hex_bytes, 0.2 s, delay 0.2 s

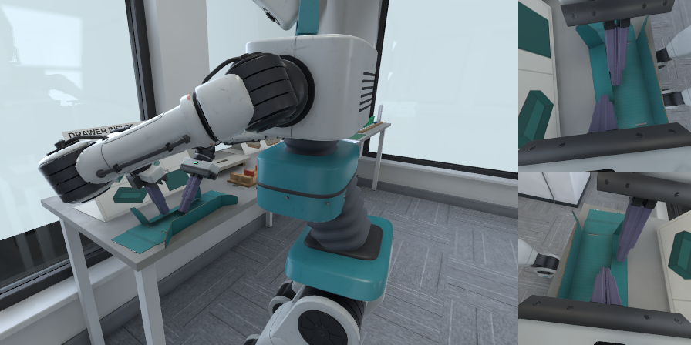R -244 397 808, -32 81 -49, -84 -1 54, 0. L -300 389 784, 19 94 29, 85 -1 -53, 0. Base. Camera 415, 0 32 95, 100 0 0

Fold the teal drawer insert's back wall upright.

8198047F2800800800F5F83B74C73D80A8007E5FFF800800800
